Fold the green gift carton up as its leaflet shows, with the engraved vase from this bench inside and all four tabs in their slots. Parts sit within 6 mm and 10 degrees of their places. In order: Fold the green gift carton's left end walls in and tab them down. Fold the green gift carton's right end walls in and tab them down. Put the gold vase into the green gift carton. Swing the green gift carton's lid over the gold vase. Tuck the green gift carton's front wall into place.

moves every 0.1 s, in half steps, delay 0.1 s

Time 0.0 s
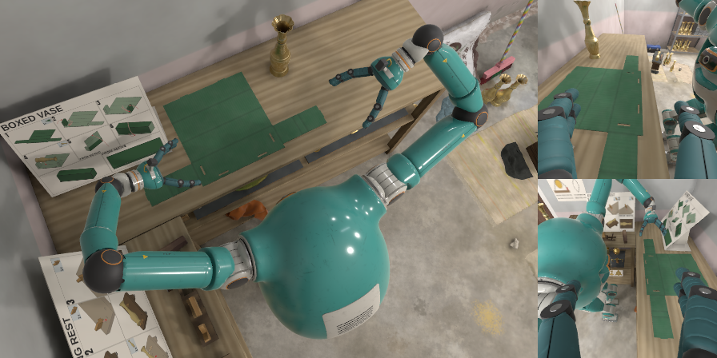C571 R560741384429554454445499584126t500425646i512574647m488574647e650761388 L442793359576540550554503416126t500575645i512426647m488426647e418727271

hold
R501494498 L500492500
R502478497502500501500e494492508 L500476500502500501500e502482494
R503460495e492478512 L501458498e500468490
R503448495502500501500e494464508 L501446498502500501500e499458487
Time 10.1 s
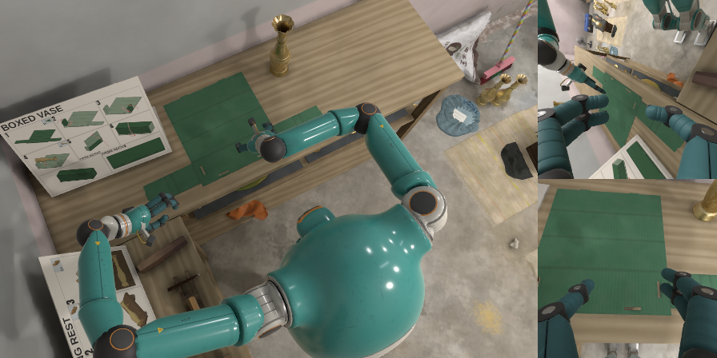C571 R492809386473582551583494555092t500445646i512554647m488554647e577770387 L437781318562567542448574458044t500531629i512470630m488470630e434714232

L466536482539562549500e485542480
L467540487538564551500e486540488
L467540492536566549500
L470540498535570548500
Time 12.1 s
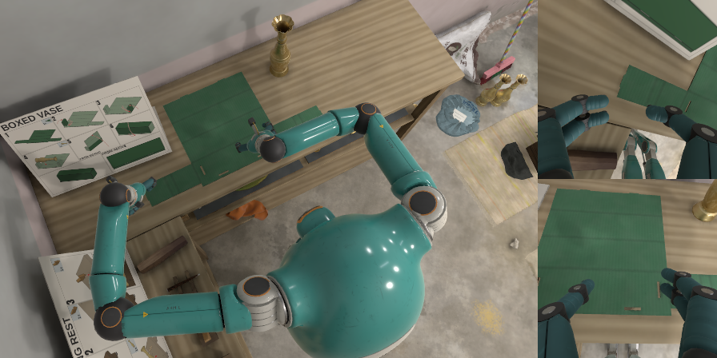C571 R492810386473582551583493555092t500445646i512554647m488554647e577770387 L409808336502596527566478572044t500531629i512470630m488470630e420745247

L495492525501528520500e499498519
L495494518500522517500e499498512
L497496515499516512500e499500512
L499498509500510507500
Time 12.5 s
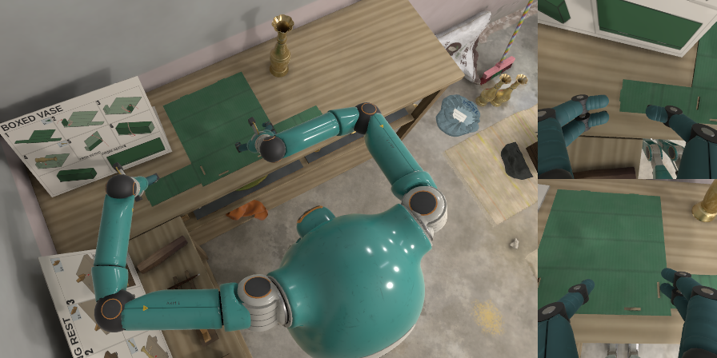C571 R492809386473582551583494555092t500445646i512554647m488554647e577770387 L407806343491595529585492551044t500531629i512470630m488470630e420745251

hold
L500502500500502500500
hold
hold
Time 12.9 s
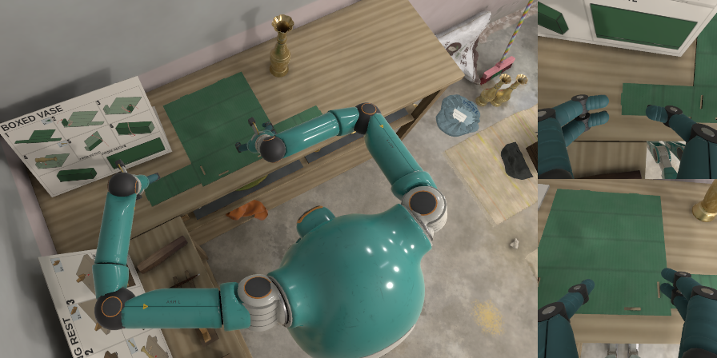C571 R492809386473582551583494555092t500445646i512554647m488554647e577770387 L407806344490595530588495547044t500531629i512470630m488470630e420745252

hold
R498516499 L500530500489500495500
R498532499 L498562499478500490500
R497542501 L500578500473500486500
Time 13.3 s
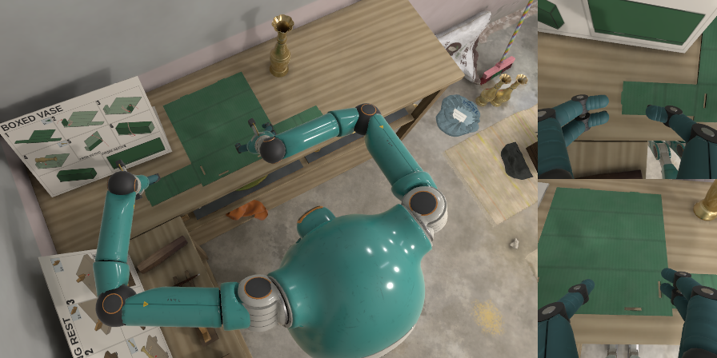C571 R492812386473582551583493555092t500445646i512554647m488554647e577770387 L407811344493597524588495547044t500531629i512470630m488470630e420747254

R496538499 L498572499473500486500
R497538498 L500562500478500490500
R498538499 L500550500484500491500
R500538500 L500536500489502495500
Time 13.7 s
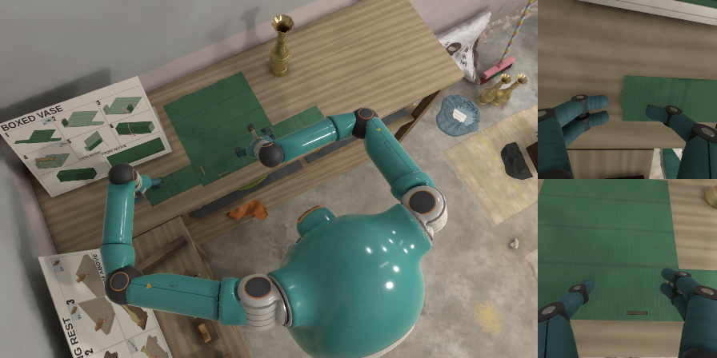C571 R491820386473582551584494555092t500445646i512554647m488554647e577775386 L407826343502600507588495548044t500531629i512470630m488470630e420756265

R500536500 L500524500494502498500
R499522497 L500512500
hold
hold
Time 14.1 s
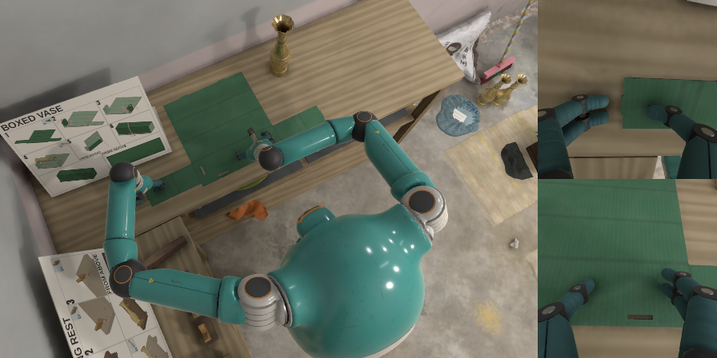C571 R491826386473582551584494555092t500445646i512554647m488554647e577778385 L407830343504600503588495547044t500531629i512470630m488470630e421759269

L500500500498500499500
hold
hold
R500506500 L500506500
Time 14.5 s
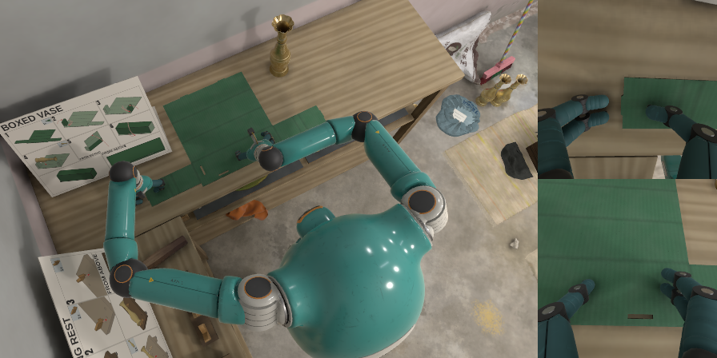C571 R491826386473582551584494555092t500445646i512554647m488554647e577778385 L407830343505600502588495547044t500531629i512470630m488470630e421759270

R500512500t500499499 L500510500
L500508500
L499504502
R502510501
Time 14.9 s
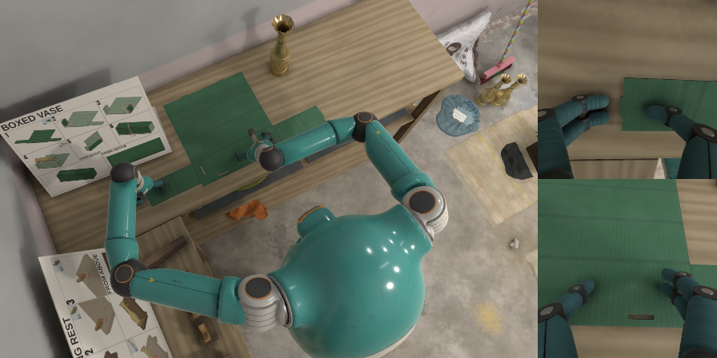C571 R491826386472582551584495555092t500445645i512554647m488554647e577779384 L407832343505600502588495547044t500531629i512470630m488470630e421760270

hold
hold
Rt500499501
Rm500500499
Rt500498501 L499498502
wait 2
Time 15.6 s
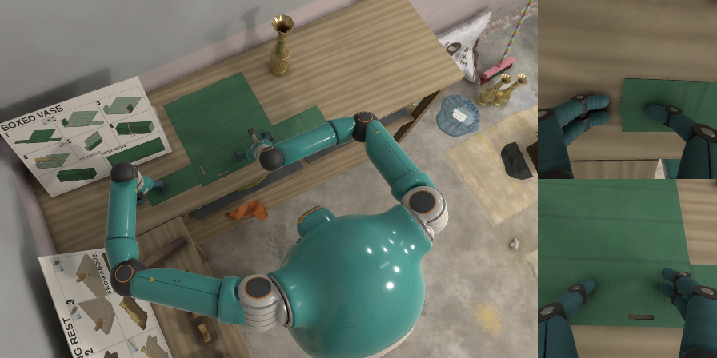C571 R491826386472582550584495555092t500445645i512554647m488554646e578779385 L407832343505600502588495547044t500531629i512470630m488470630e421760270

Rm500500501 L497500501
hold
L499504502
L499510502
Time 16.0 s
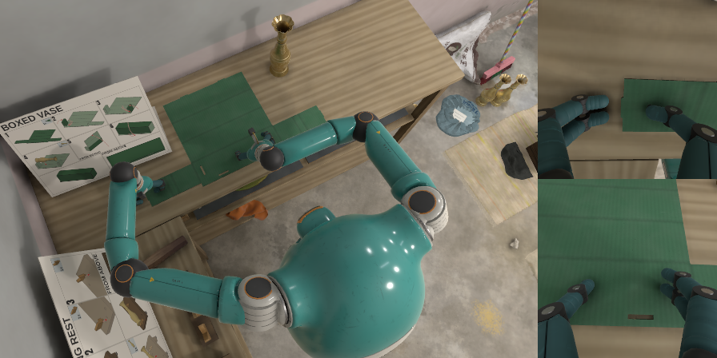C571 R491826386472582550584495555092t500445646i512554647m488554646e578779385 L407832343505600502588495547044t500531629i512470630m488470630e421760270

L499510502
Rm500501500
hold
L500508500
Lt500501501
hold
R499514502 L502508501i500500501
R499520502 L507508505m500499501
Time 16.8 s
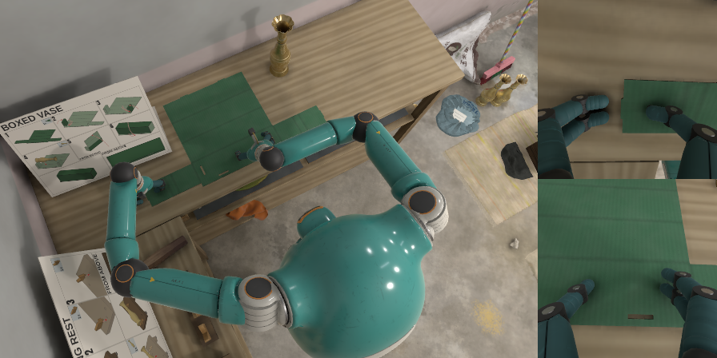C571 R491826386472582550584495555092t500445646i512554647m488554647e578779385 L407832343504600502588495547044t500531629i512470630m488470630e421760270

R500522500 L512506508t500501501
R502522501 L515506510t500501502i500500501
L514504512m500500501
L514504512i500500501
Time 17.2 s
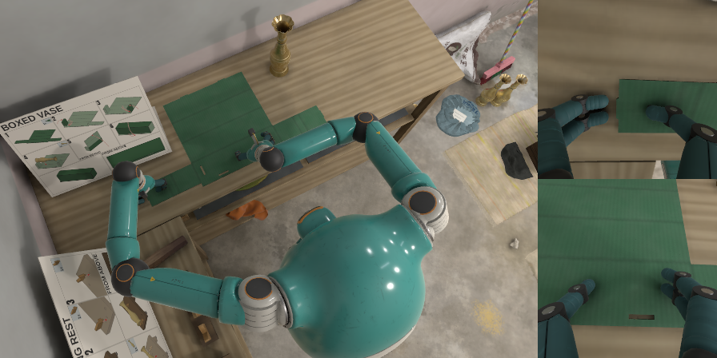C571 R491826385471581551584495555092t500446646i512554647m488555646e578779384 L409832344504600502588495548045t500531629i512469630m488469630e421760271

Rt500497500 L514504512
L515504510
L512498508t500502501m500501500
Rt500496500 L510490507
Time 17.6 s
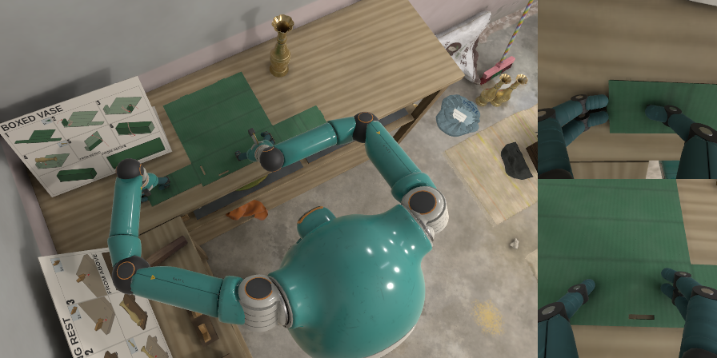C571 R491826385471581551584495555092t500446646i512554647m488555646e578779385 L411832346504600502588495548045t500531630i512468631m488468631e422761272

Rm500499501 L507480507499500502500t500501500m500503500
L509472508498500506500t500500499i500503499m500504499
L514466512495500511500t500499499i500504499
Rm500498500 L521464515491500516500i500505498m500505498
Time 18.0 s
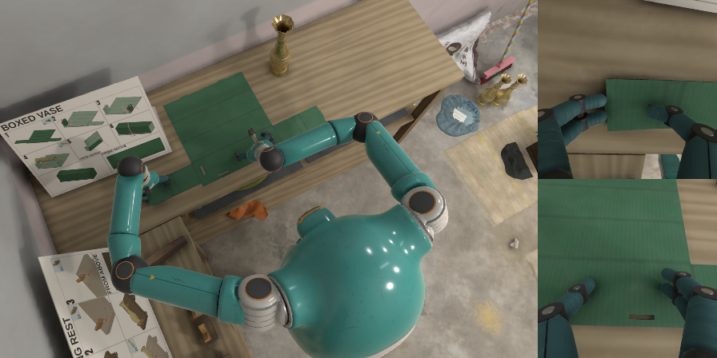C571 R491826385471581551584495555092t500446646i512554647m488555647e578779385 L412828346502600501588498548048t500532630i512467632m488467632e421759272

Rt500495499 L528466519488502521500m500506498
L536470522485502526500i500506498
L539476525486500527500i500507498m500508498
L542482527487502525500i500508498m500508498
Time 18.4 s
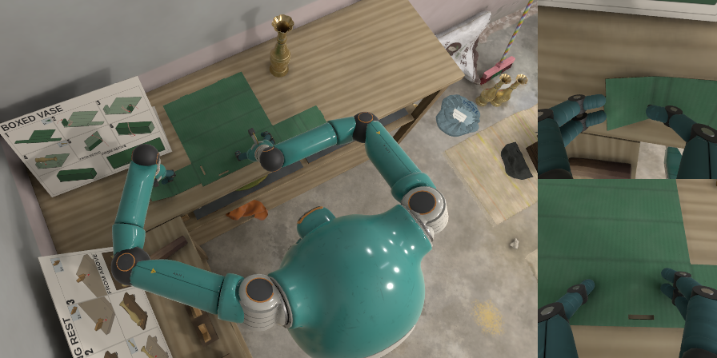C571 R491826386471581551584495555092t500445645i512554647m488555646e578779385 L415821348488599494587513547048t500532630i512466632m488466632e423755279

Rt500496500m500499501 L530482520490502518500m500508498
R500522500 L507480507497502505500i500508498m500508498
Rt500496501 L485486494506500492500
L469498486515500479500i500501500m500501500
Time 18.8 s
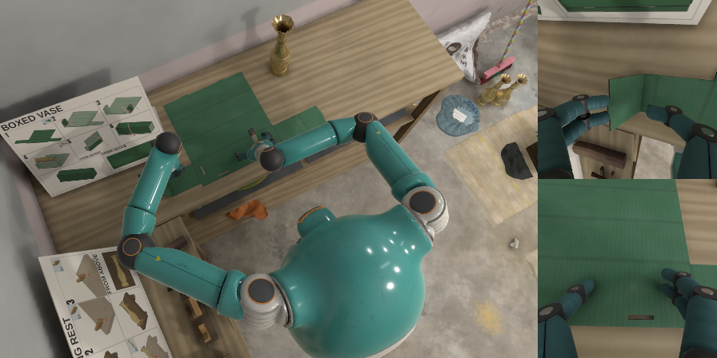C571 R491827386472581551584495555092t500445645i512554647m488554646e578779384 L421815351473595486584531545042t500532629i512472630m488472630e425753286

L462514481519502472500i500497501m500497501
Rm500499501 L461526483520502470500i500495501m500495501
L464534485520500470500i500496501m500496501
L467542484520500470500
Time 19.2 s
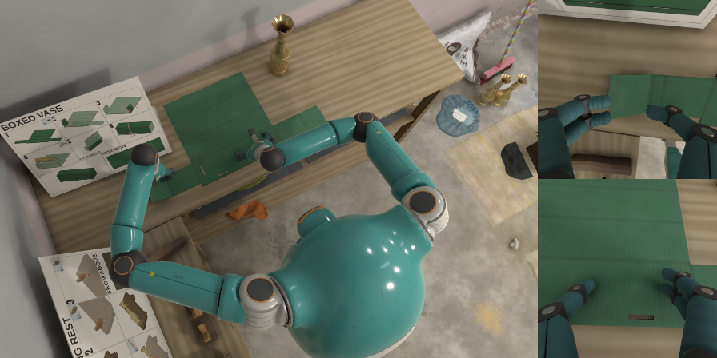C571 R491826386471581551584495555092t500445646i512554647m488554646e578779385 L414817347491600498588509547042t500531630i512472630m488472630e421753274

L475536487516500477500
Rt500495500 L485518494
hold
Rm500498501 L501500503500500500500
